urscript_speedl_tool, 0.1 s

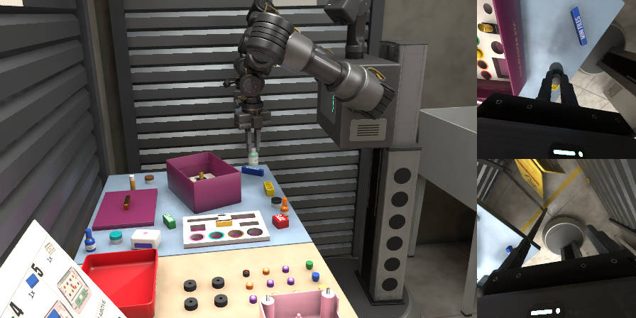R 15 405 1646, 0 100 0, 38 0 93, 110. L 38 420 1297, 0 100 0, 93 0 38, 17. Base. Camera 553, -1 33 94, 100 2 0

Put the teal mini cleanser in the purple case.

speedl(in_tool([0.000, 0.000, 0.000, 0.00, 0.00, 0.00]), a=5) # right
rq_move(0) # right
speedl(in_tool([-0.004, -0.212, -0.095, -0.02, 0.00, 0.10]), a=5) # left
rq_move(231) # left
set_base([0.000, 0.000, 0.00])
